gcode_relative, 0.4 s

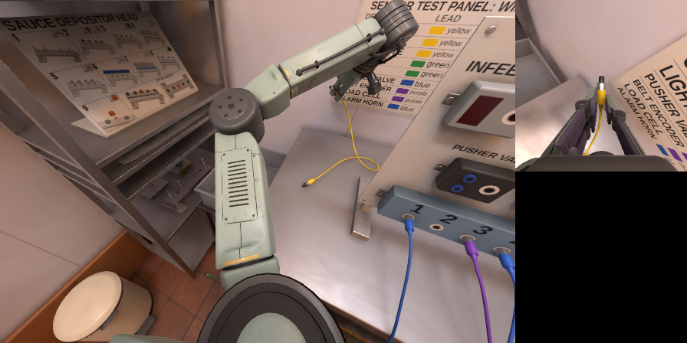R 890 -157 1087, 66 7 -75, 53 -75 40, 13. Base. Head 10 45. Camera 236 14 1313, 70 12 -71, 17 -99 0

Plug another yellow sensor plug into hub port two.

G91 G1 X-41.2 Y8.9 Z99.5 A1.2 B-13.6 C-1.3 S0.0
